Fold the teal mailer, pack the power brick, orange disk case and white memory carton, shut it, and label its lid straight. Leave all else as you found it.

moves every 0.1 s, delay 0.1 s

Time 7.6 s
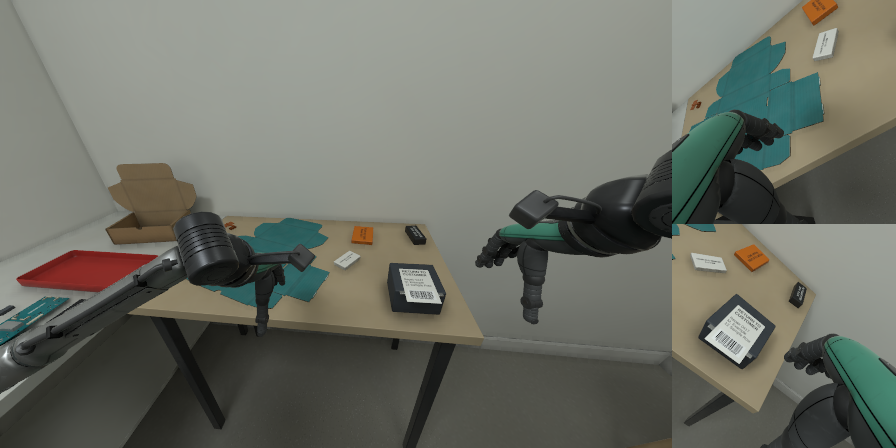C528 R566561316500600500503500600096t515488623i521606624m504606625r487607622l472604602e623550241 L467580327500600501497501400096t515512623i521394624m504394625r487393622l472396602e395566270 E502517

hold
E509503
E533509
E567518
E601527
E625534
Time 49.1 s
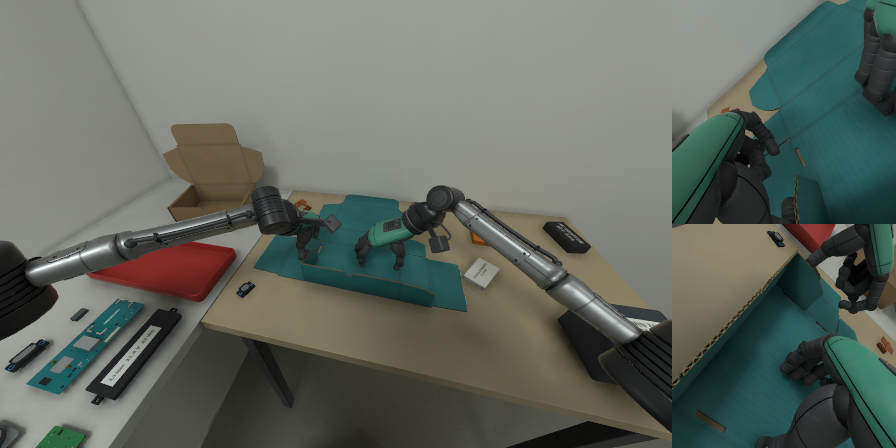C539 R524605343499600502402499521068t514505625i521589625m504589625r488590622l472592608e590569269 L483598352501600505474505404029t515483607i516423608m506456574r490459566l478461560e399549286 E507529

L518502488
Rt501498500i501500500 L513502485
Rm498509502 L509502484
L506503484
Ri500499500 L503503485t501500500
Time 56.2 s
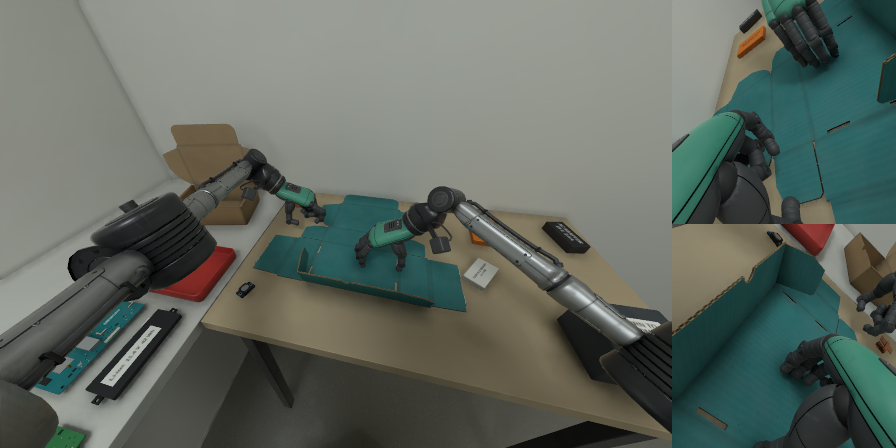C539 R525605343498600502402498521074t515501624i521589625m504591625r488590622l472592608e590569269 L476601378512599500401512505028t516483607i516423608m506456574r490459566l478461560e444545302 E507529

Rt499506500m499507502 L499502502
hold
hold
Rm498506502
hold
Rm498505502
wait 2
Rm499505501
Rm499504501
L501501502
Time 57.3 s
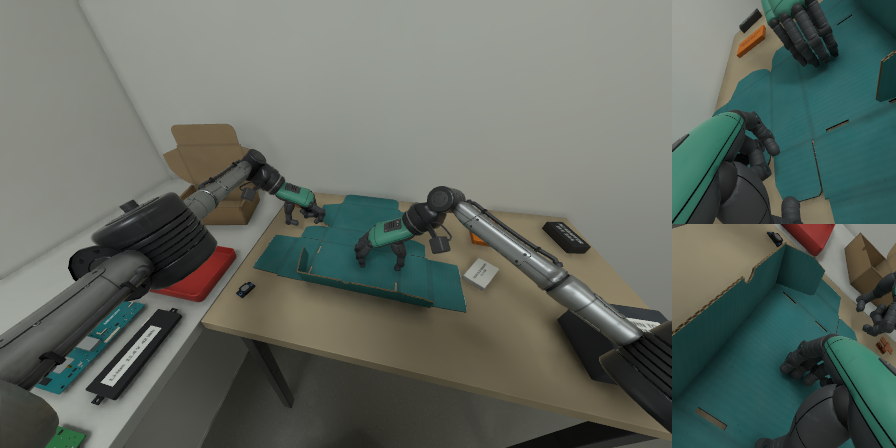C539 R525605343499600502402498521071t515504624i521589625m504591625r488590622l472592608e590569269 L476602378512599500401512505028t516483607i516423608m506456574r490459566l478461560e444545302 E507529

hold
Ri501500500m499503502
L500502502
Rt500503500i501501500
R501513500m499502502
R501518500497501497500
R502524500496501496500
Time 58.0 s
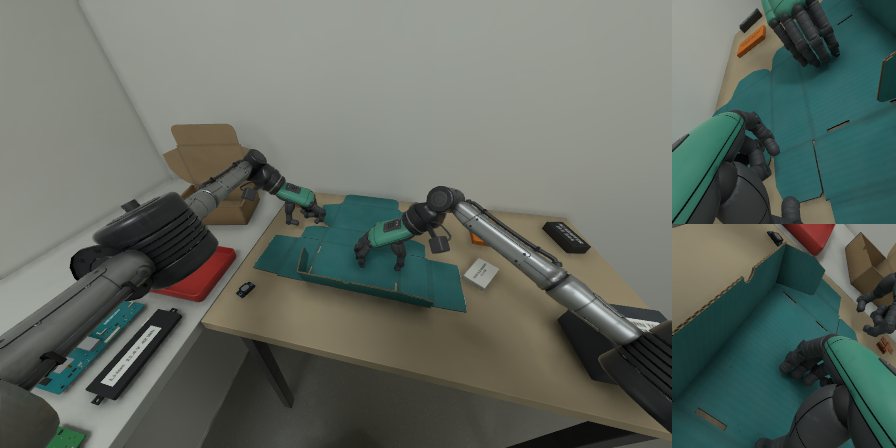C539 R524605343499600502402498521071t515504624i521589625m504591625r488590622l472592608e590569269 L476602378512599500401512505028t516483607i516423608m506456574r490459566l478461560e444545302 E507529

Rt501504501
R503525500t501505501i499501500
R500502503499500500500
Rm498502503
hold
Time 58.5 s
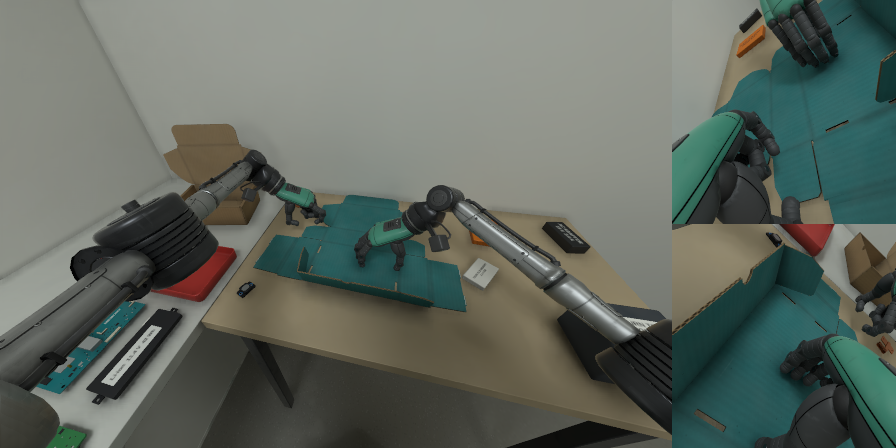C539 R524604343498600501402497521069t515506625i521589625m503592627r488590622l472592608e590569269 L476602378512599500401512505028t516483607i516423608m506456574r490459566l478461560e444545302 E507528

Rt499501500m500499500
Rt499499500
Rt499498499m500499499
Rt500497499m501498499 L500501500
R501504500500500499500
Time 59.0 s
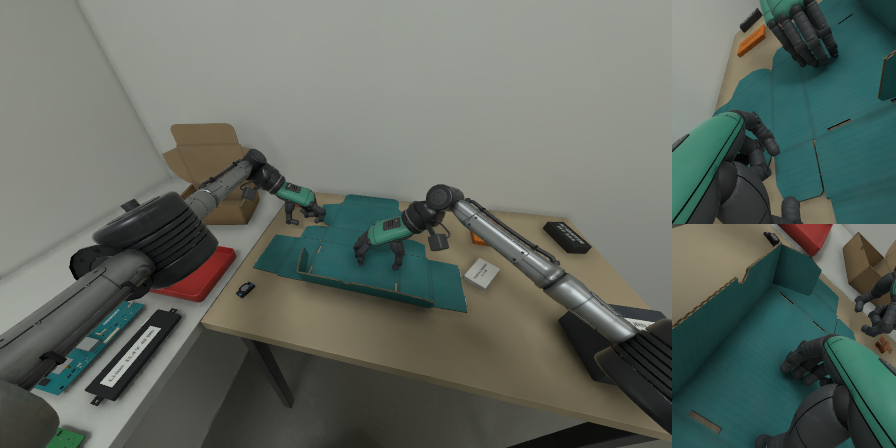C539 R524605343498600501402498521069t515507624i521590625m503591626r488590622l472592608e589569269 L476602378512599500401512505028t516483607i516423608m506456574r490459566l478461560e444544302 E507529

Rt499497500m501497500
Rt499497500
hold
Rt499497500m501497500
R502503499
hold
R501503499m500497500 L499500499e485506498 B500500499
R499503499 L497501498500499500500e473510497 B501500497
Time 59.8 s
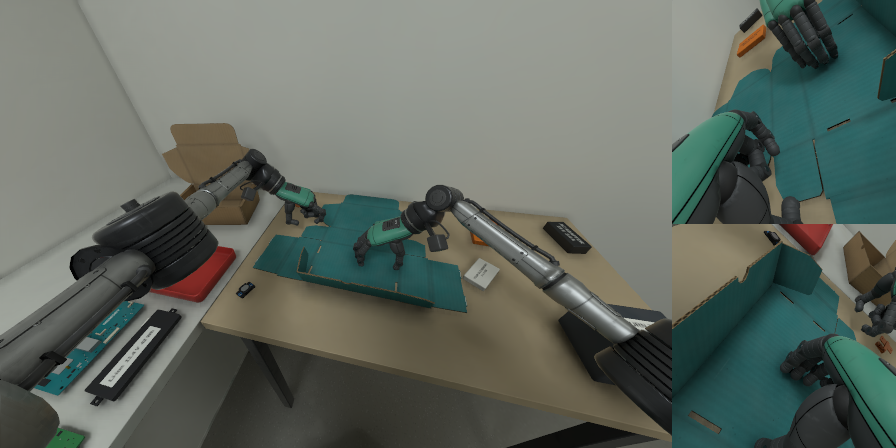C539 R524605343498600501402498521071t515504624i521590625m504590625r488590622l472592608e589569269 L476602378512599500401512505028t516483607i516423608m506456574r490459566l478461560e444544302 E507529

R496503498499499500500 L493501497 B503500495
R494503497499498500500 L491501495500499500500 B504500493
R492503497500498500500 L489501494500498500500 B505500491
R490503496500498499500 L487501492500497500500 B505500489
R489503495500497500500t500500501 L485500491500497499500 B506500488
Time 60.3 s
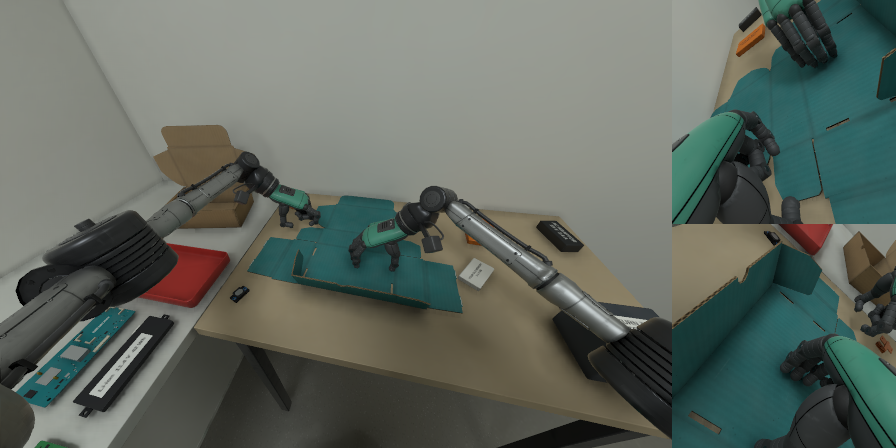C539 R520605342498600501402498519071t515503624i521590625m504588625r488590622l472592608e588569270 L472602376512599501401512502028t516483607i516423608m506456574r490459566l478461560e429549299 E507529

R488503495500497500500 L484501490499498499500 B507500487
R487503494500497500500m500500501 L483501490499497500500 B508500485
R486503494499497500500m500502500 L483501490500497500500 B508500484
R486503494499497500500t500500499 L482501488500497500500 B508500485
R486503494500497500500m500502500 L482500488500497499500 B507500485
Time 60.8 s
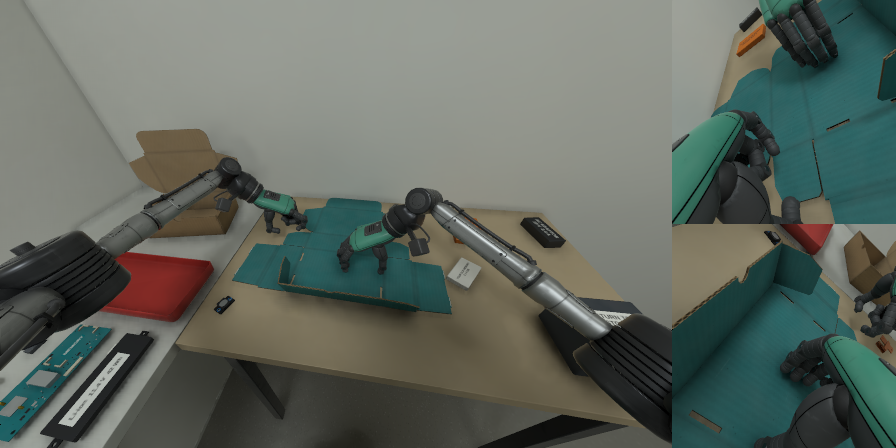C539 R513605339499600500401499514069t515504625i521590625m504588625r488590622l472592608e585570271 L463602370512599501401512497028t516483607i516423608m506456574r490459566l478461560e414553293 E507529

R486503494500497500500 L483500489499497499500 B507500486
R487502494500497500500 L484500490499498500500 B507501486
R489502494500497500500m500502501 L486500490500498500500 B507501488
R490502495t500501500m499503500 L487501491500498500500 B505500489
R491502495500498500500t499501500 L489501492500498500500 B504500491
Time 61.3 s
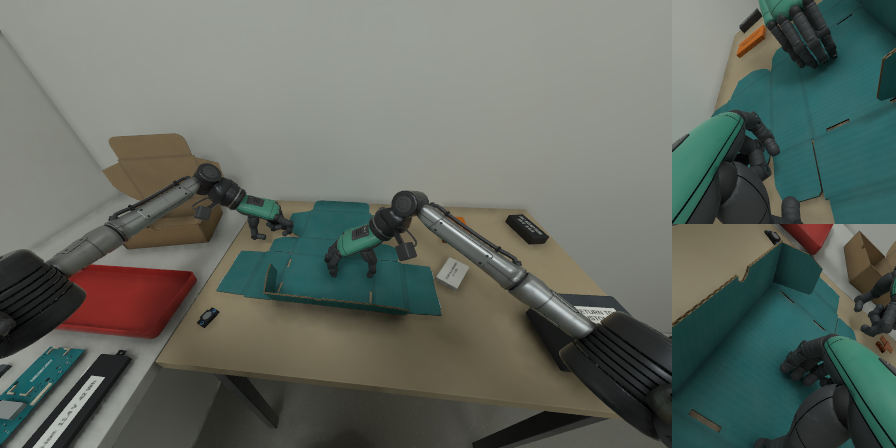C539 R506605336499600501400498508070t516503624i521590625m505588625r488590622l472592608e582570272 L454602365512599502401512492028t516483607i516423608m506456574r490459566l478461560e403554286 E507529

R493502496 L493499494 B504500493
R495502497m500502501 L495499496499499500500 B503500495
L497501499
Rm500500501
hold
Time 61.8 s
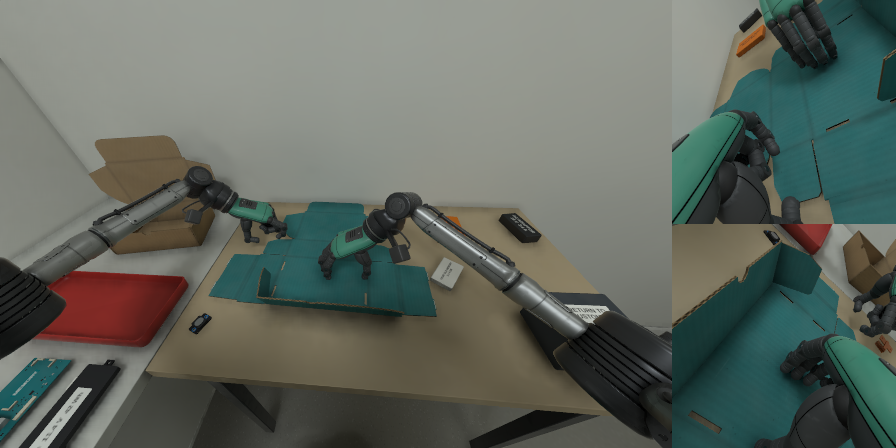C539 R503605335498600501400498507071t515503624i521590625m504590625r488590622l472592608e580571272 L451602362512599501401512490028t516483607i516423608m506456574r490459566l478461560e399554283 E507529

Rt500502500
hold
hold
R500503500500500500500t501502501 L500510502
R500507500 L500520503500501499500
R500509500t501503501 L500521502
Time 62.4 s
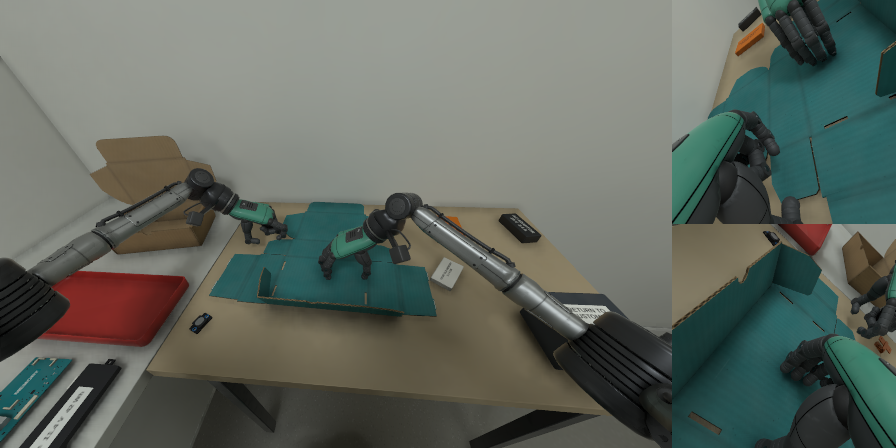C539 R503605335498600501400498507071t515503624i521590625m504589626r488590622l472592608e581571273 L451605363512599501401512490028t516483607i516423608m506456574r490459566l478461560e399555284 E507529

R501511500 L500514502
L502508501
Rt501505500 L504503501
L505502501
L507502500
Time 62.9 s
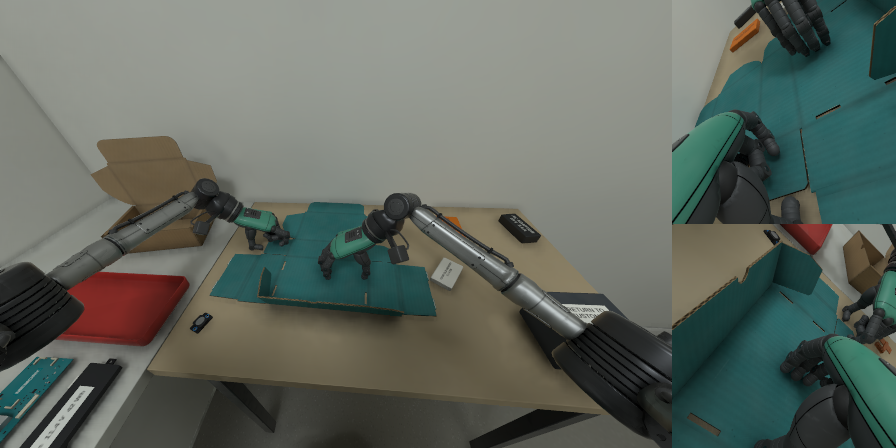C539 R503605336499600502400498507072t515503624i521590625m504589625r488590622l472592608e580571273 L452610364513599501401513491028t516483607i516423608m506456574r490459566l478461560e402557285 E507529

Rt501506501 L509502500
Rm500501501 L508501500500500499500
L507499500501500494500t501500500
Rt501507501 L505496500501500488500
L504494500501500486500t502498499
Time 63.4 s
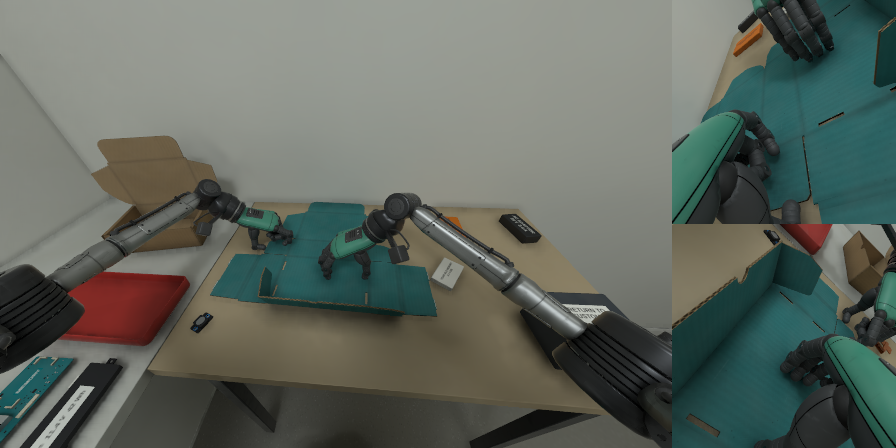C539 R503605336499600502400498507072t515502624i521590625m504588625r488590622l472592608e581571273 L454609363517598503402517491031t515486608i516423608m506456574r490459566l478461560e402558285 E507529

Rt501508500m500503501 L504492501501500487500t502496499
Rt501509500 L505490500501500489500t502496498
L507489500500501492500t502495498
Rt501510500i500499500m500503501 L509489500500501495500t502494497
L510490500
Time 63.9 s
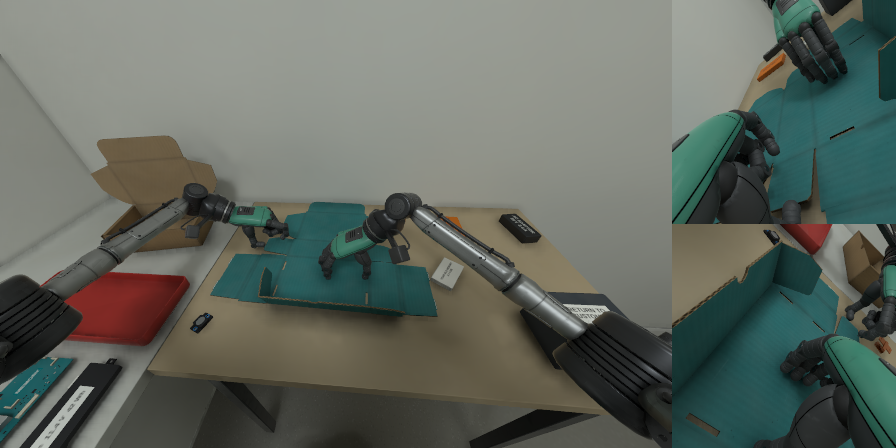C539 R503605335498600502400498507072t515502624i521590625m504588625r488590622l472592608e581571273 L455604363535594504407535492031t515485607i516423608m506456574r490459566l478461560e401561283 E507529

L510494500t502495498
Rt500511501m500504501 Lt502496498
Rm500505501 L507502500
hold
Ri501500500m499505501 Lt501499499
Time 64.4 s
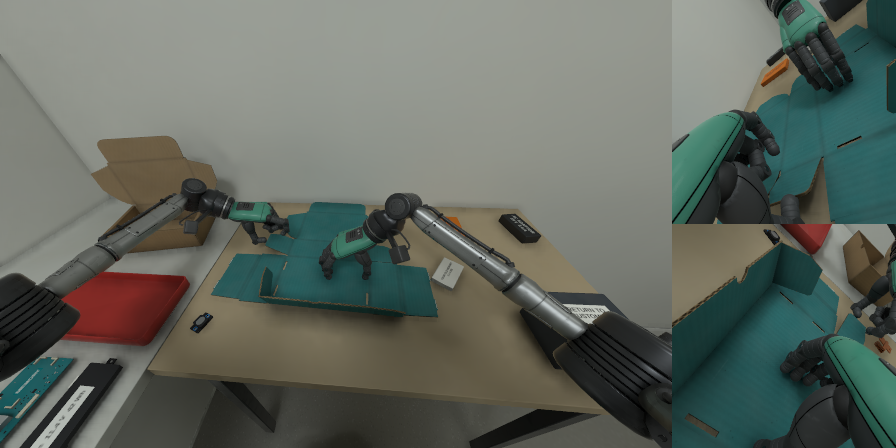C539 R504605336499600502400499507071t516503624i521589625m504588625r488590622l472592608e581571273 L455601364535593504407536492027t516481606i516423608m506456574r490459566l478461560e401560283 E507529

Rt499512500
Rm499506501 L508503500t501500500
L512498500499500500500
L516492499499500502500t502500500e499494502
Rt499512501i500499501 L520491499499501504500e500492503
Rm499506502 L522493499499501505500
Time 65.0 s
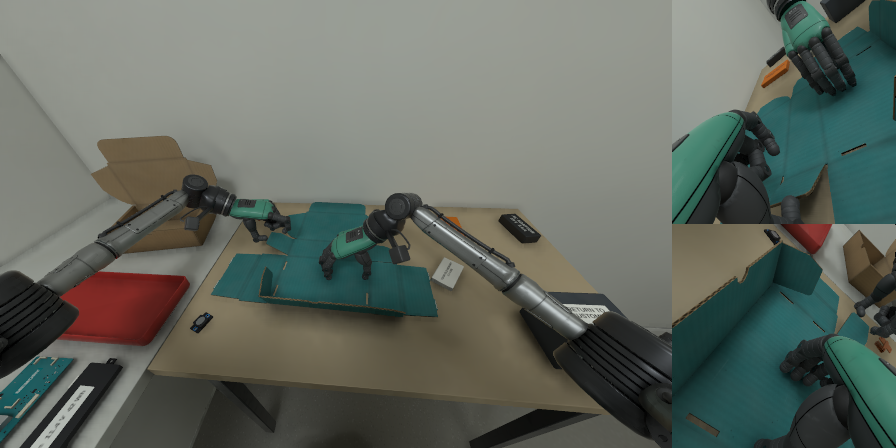C539 R504605336499600502400499507071t515503624i521590625m504589625r488590622l472592608e581571273 L457598363534594504406534492028t516482606i516423608m506456574r490459566l478461560e400558283 E507529

Rt500512500 L524498498499500506500t501500500
Rt500512500 L527504498499500507500
L528512498498500508500t501502501
Rm500505501 L527519498498500507500t501503501
Ri500500499 L524522499498500505500t500506502
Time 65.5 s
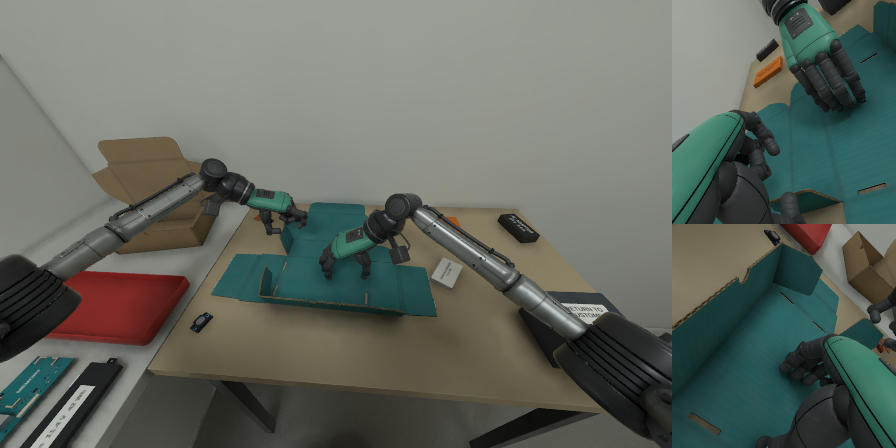C539 R503605336498600502400498507068t514506625i521589626m503590626r488590622l472592608e580571274 L468593363522598504403522492024t517478605i516423608m506456574r490459566l478461560e402555287 E507529

Rt501509500 L519522499t500510503
Rt500508500m500504500 L518510500500500499500t499505501
L517509498
Rt499508500 L515511499
L512512500t500500499
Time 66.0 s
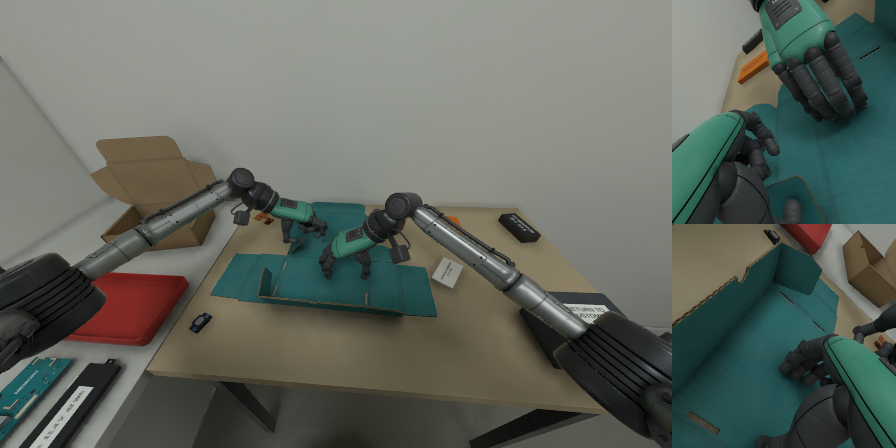C539 R503605335498600502400498507068t515506624i521589625m504590625r488590622l472592608e580571273 L479601360517599502402517492031t516486607i516423608m506456574r490459566l478461560e407557289 E507529

L508512501t500499499e504502502
Rt499508500 L505512501t500498499e503501501
Rt499507500 L504511501
L503511500
L502507501t499499499
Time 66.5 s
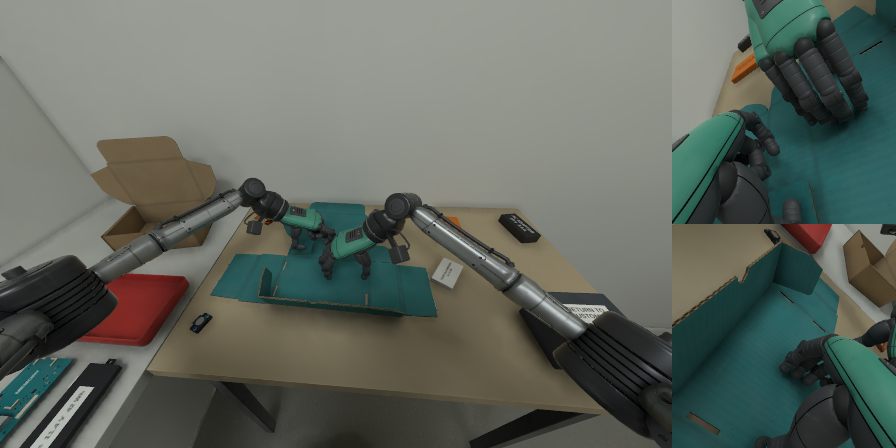C539 R503605335499600502400499507069t515505624i521589625m504590625r488590622l472592608e580571273 L483606360517598502402518492030t516484607i516423608m506456574r490459566l478461560e409559289 E507529

hold
L498498502
Rt499507501 L494490502
Rt499506501 L487483503
L480481504
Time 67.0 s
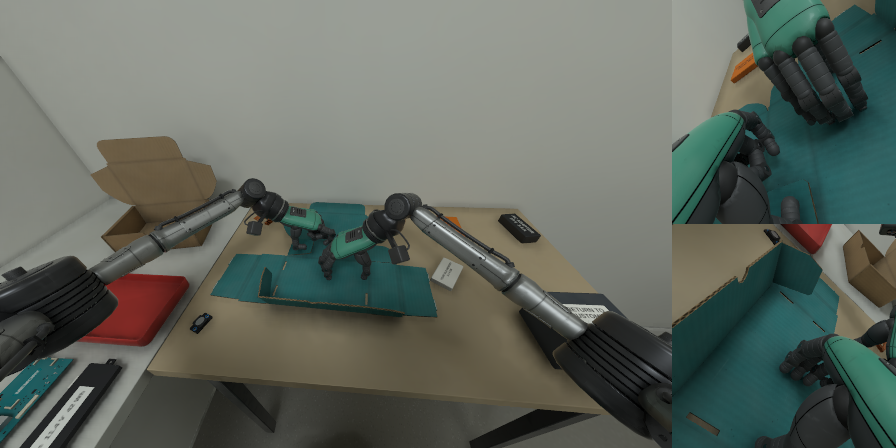C539 R503605335499600502400499507069t515505624i521589625m504589625r488590622l472592608e580571273 L483605360517598502402517492028t516483606i516423608m506456574r490459566l478461560e409559289 E507529

L473483505
L468486503500501500500t501501500
L461487494500505502500
Rm499504501 L456486484499510503500e477487487
Rt499505500 L454486478499512504500
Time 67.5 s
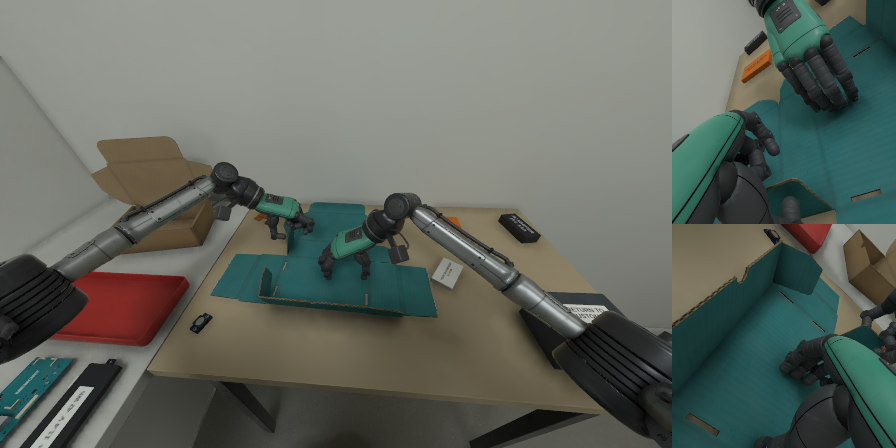C539 R503605335499600502400499507069t515505625i521589625m504590625r488590622l472592608e580571273 L468596360517599502402517495029t516483607i516423608m506456574r490459566l478461560e402555286 E507529

L453489477499511504500
L452497478499509503500
L452508479499506502500
L453518480499503501500
L457524482
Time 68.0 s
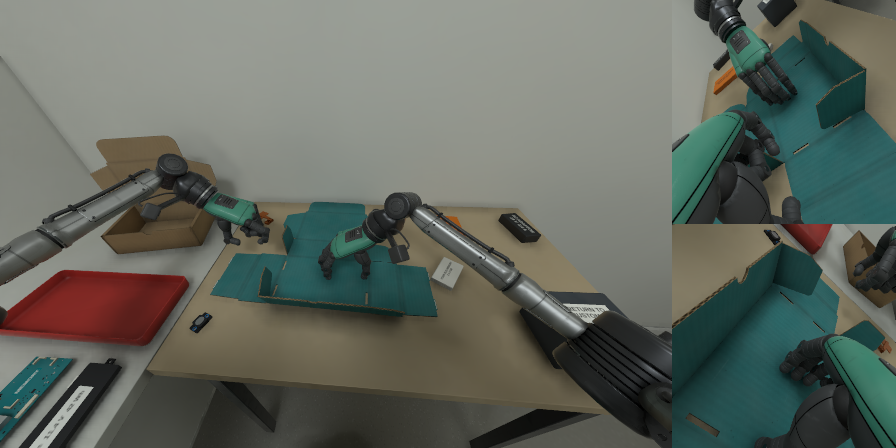C539 R503605335499600502400499507069t515505624i521589625m504589625r488590622l472592608e580571273 L442592347511599500401511511029t516483607i516423608m506456574r490459566l478461560e389550276 E507529

Rm500505501 L470527489
Rt499505500 L485525496
L495516500
L499506501
hold
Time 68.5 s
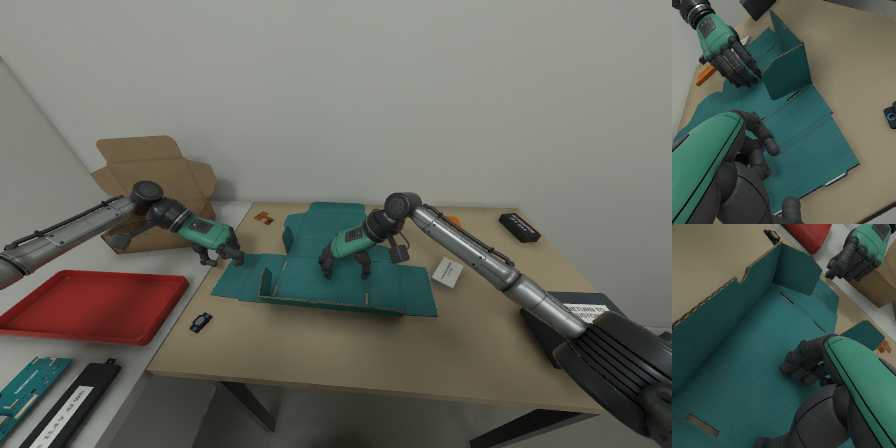C539 R503605335499600502400498507069t515504624i521589625m504589625r488590622l472592608e580571273 L429604342511599500401511512029t516483607i516423608m506456574r490459566l478461560e384551269 E507529

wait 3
L500501501
hold
hold
L501507501
L501514501
L500516501e501501501
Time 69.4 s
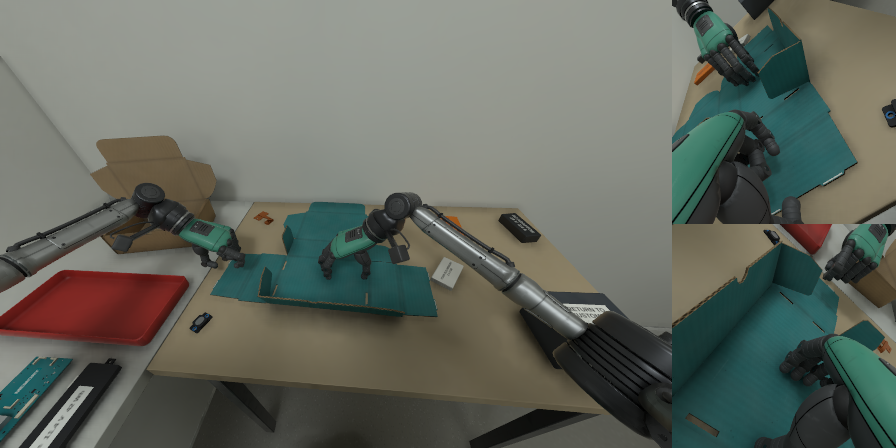C539 R503605335498600502400498507069t515505624i521589625m504589625r488590622l472592608e580571273 L430605342511599499401511512029t516483607i516423608m506456574r490459566l478461560e384551269 E507529

L500512501
Rt498505501m500505502 L501507501
L504504501
L506502501
L507501500
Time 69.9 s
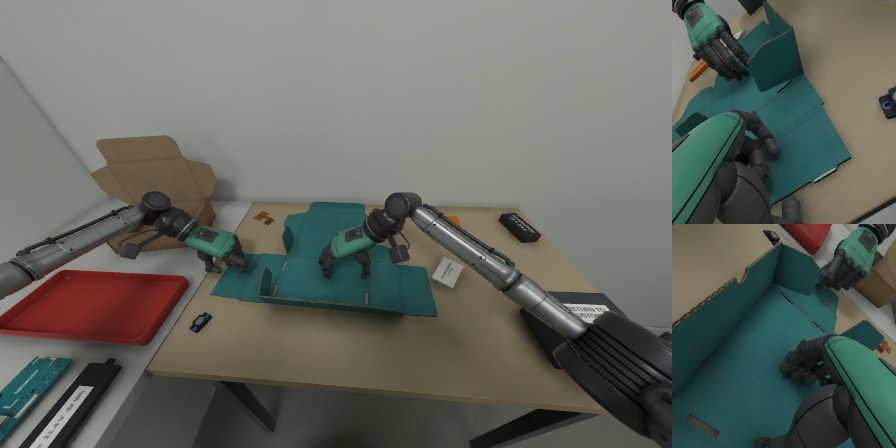C539 R503605335498600502400498507069t515504625i521589625m504589626r488590622l472592608e580571273 L431610342511599499401511512029t516483607i516423608m506456574r490459566l478461560e385552269 E507529

Rm500506501 L508501500
L507501501500500499500
L506499501499500493500
Rt498505499 L504497501498501487500t499498499
Rm499507500 L503495501498501484500t499497499
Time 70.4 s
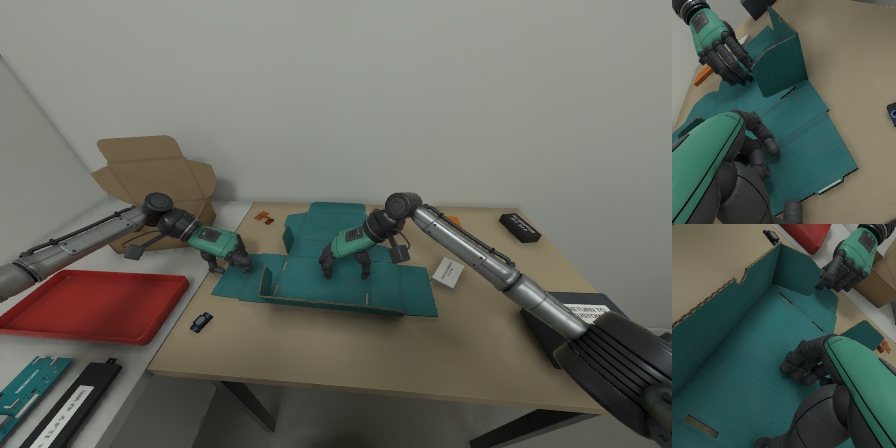C539 R503605335498600502400498508069t515504625i521589625m504588626r488590622l472592608e581571273 L433609341516599499402516512031t517486608i516423608m506456574r490459566l478461560e385553269 E507529

L503494501498500483500t499496499
Rm499508500 L503493501498500483500t499495498
L504493501498501484500
Rt498506501 L505492501498501486500t499494497
L506492501498501488500t498494497
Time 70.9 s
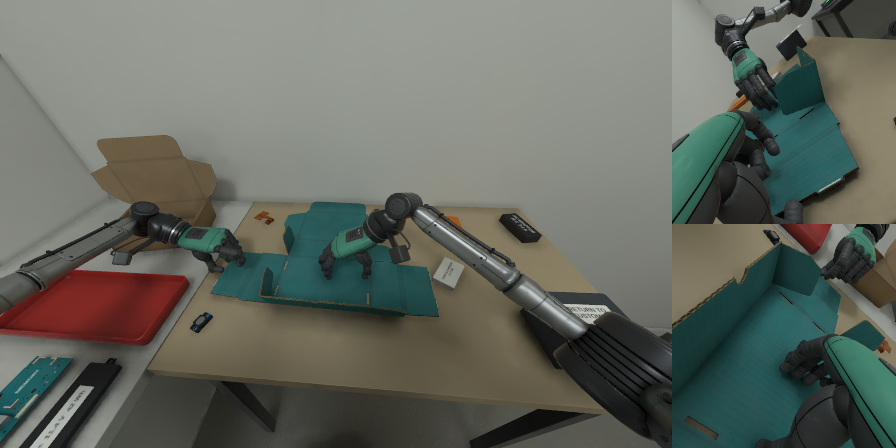C539 R504605335498600502400498507071t514503624i521588625m504591625r488590622l472592608e581571273 L433605341543590496411543511031t517485608i516423608m506456574r490459566l478461560e387556269 E507529

Rt499507501m500505501 L507491501499500492500t498494497
Ri499502501 L508493500
Rt500508501m500503502 L508496501
Rt500509500 L507500501t498498499
Rt500509501m501502501
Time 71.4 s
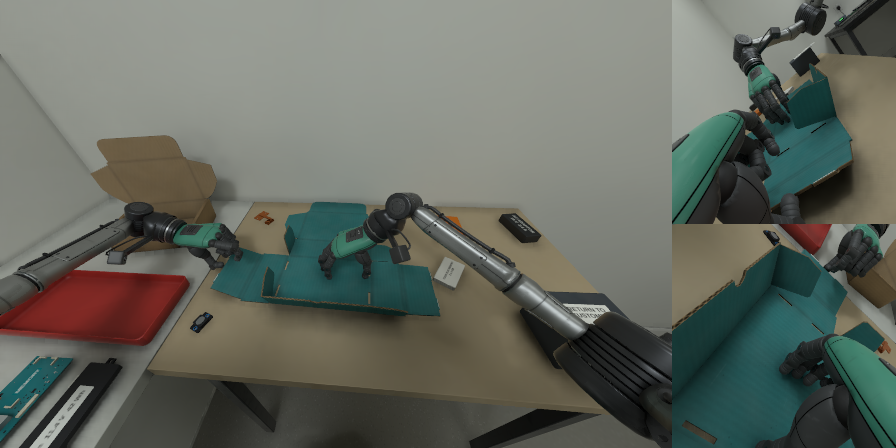C539 R503605335498600502400498507073t514502624i521588626m503593626r488590622l472592608e581571273 L434600341550586495414551510026t517481606i516423608m506456574r490459566l478461560e387557269 E507529

Rt501509501m501501501 Lt498499500
Ri500500499 L507502501t498500500i500503499
Rt501509500m501500500 L509498501t499501501i500505500
Rt501510500 L511493500i501505500
L514491500500500504500i501505500
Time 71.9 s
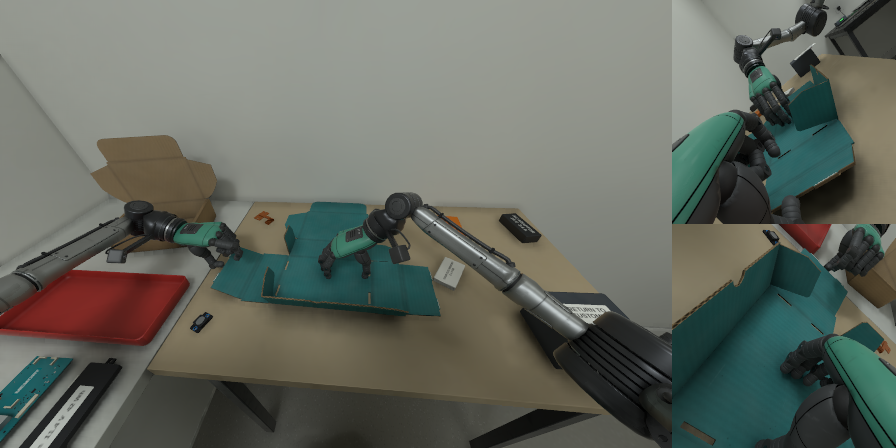C539 R503605336498600502400498507073t514503624i520589625m504592625r488590622l472592608e581571273 L435599341551586495414551510027t517483607i516427608m506456574r490459566l478461560e387557269 E507529

Rm500499501 L517492499501500509500i501505500
Rt501511500 L520497499501501511500t499499500i500505500e497490500
Rm500498501 L522503499501501511500i500505500
Rt502511500m500497501 L523509499501501511500i500505500
L521514499500501511500i500505500
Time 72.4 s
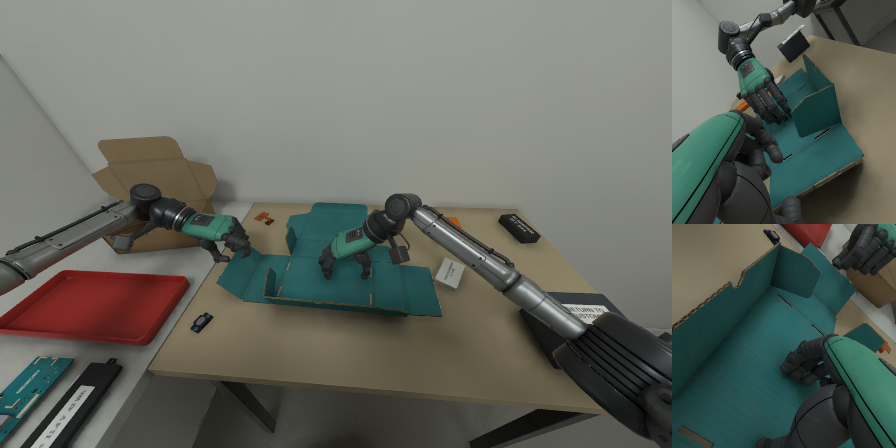C539 R503605336498600502400498507069t514505624i520590625m504588625r488590622l472592608e581571273 L441595341534594498407534511023t517483607i517434608m506456574r490459566l478461560e385552269 E507529

L518516499500501511500i501505500
Rt502509501m500505501 L516516499500501511500i501505500
Ri501500500m500507501 L513515499500501511500i501505500
Rt502509501m500508501 L511513499500501511500i500505500
Rm500509501 L508510500500501511500i500505500
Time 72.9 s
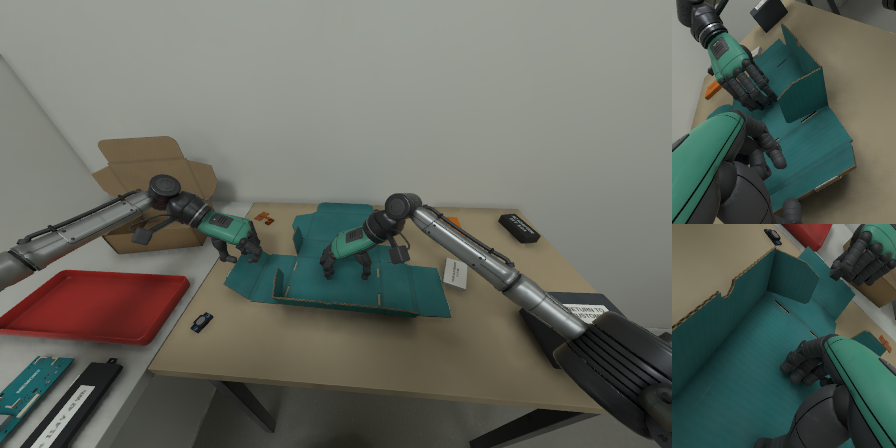C539 R504605336499600502400499507068t515504624i521589625m504585625r488590622l472592608e581571273 L444598340512599501401512511021t516485607i519441608m506457574r490459566l478461560e385551270 E507529

Rm500509501 L506509500500501510500t500499500i501505500
Rt501509500m500509501 L505508500t500501501i501505500
L504506500499501501500t499498501i500501499
Rm500508501 L503505500t499494500i500502498m500500499r500500498l501500499
Rt500509500 Lm500500498l501500498
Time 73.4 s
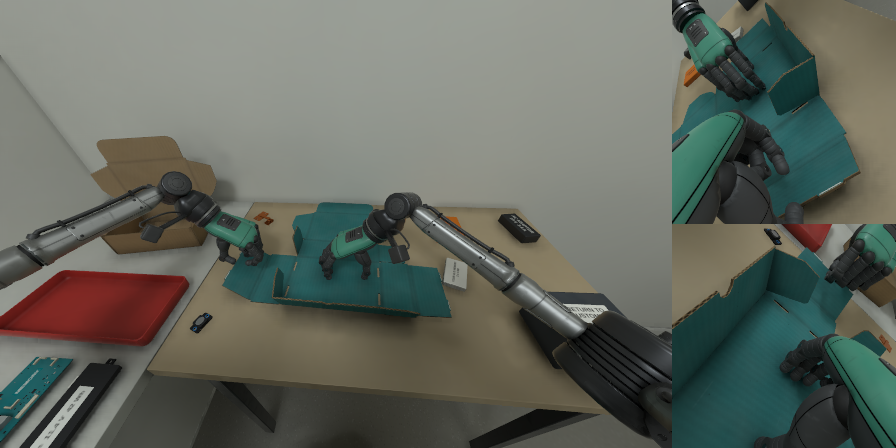C539 R504605336499600502400499507069t516505624i521590625m505588625r488590622l472592608e580571273 L444599340499600501401499512021t516488609i519447608m506457574r490459566l478461560e386550271 E507529

Ri499499500m499508501 Lm500500497r500500497
Rt500509500m499508501 L505504500l500500498
L506502500499500500500
Rm499508501 L506498500m500500499
Ri500500501 L507494500499501501500
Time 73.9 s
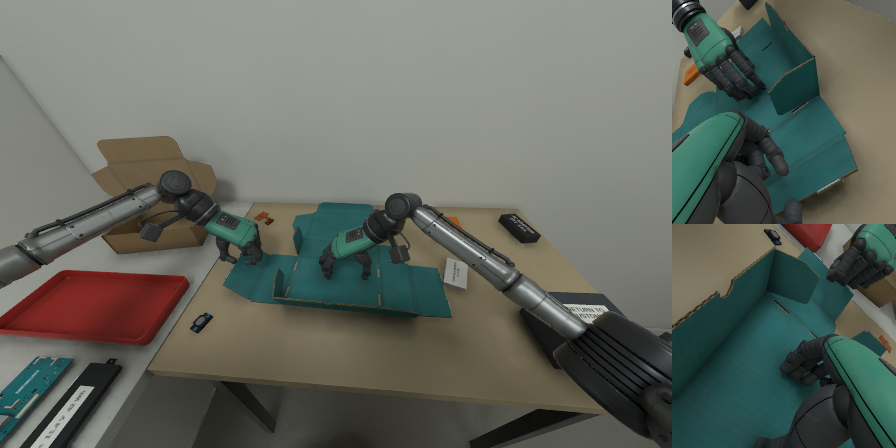C539 R504605336499600502400499507070t515504624i521589625m504589625r488590622l472592608e581571273 L444599340499600501401499511017t516485609i519448606m506456571r490460563l479461557e386550271 E507529

L507491500500501501500t500497499
L508488501500500502500
Rt499508501 L508485501500500503500t501495497i501504499
Ri500500499m500504501 L511483500500500504500t501495497i501505499m500500499r500499499
L514483499500500505500t501494499i499500502m500500504r500500503l500500503
